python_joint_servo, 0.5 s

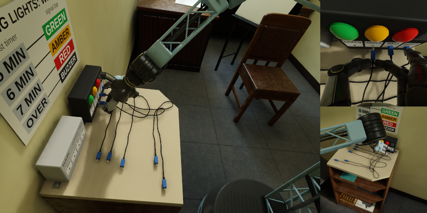R joints 42 78 43 88 54 -23 -18, 912 -153 44, 58 1 -81, 13 -99 8, 5, tips 0 -17 159, 30 95 176, 0 12 161, -30 95 176. Torso joints 656. Camera 625 364 628, 7 -70 -71, -97 -21 11
arm.servo_j([0.728, 1.366, 0.749, 1.541, 0.934, -0.393, -0.311])
arm.gripper.move(0.005)
arm.move_thumb(0.000, -0.017, 0.159)
arm.move_index(0.030, 0.095, 0.176)
arm.move_middle(0.000, 0.012, 0.161)
arm.move_ring(-0.030, 0.095, 0.176)
torso.move(0.656)

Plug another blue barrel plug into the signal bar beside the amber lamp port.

arm.servo_j([0.693, 1.368, 0.733, 1.496, 0.990, -0.385, -0.332])
arm.gripper.move(0.000)
arm.move_thumb(0.000, -0.009, 0.154)
arm.move_index(0.030, 0.094, 0.176)
arm.move_middle(0.000, 0.000, 0.154)
arm.move_ring(-0.030, 0.094, 0.177)
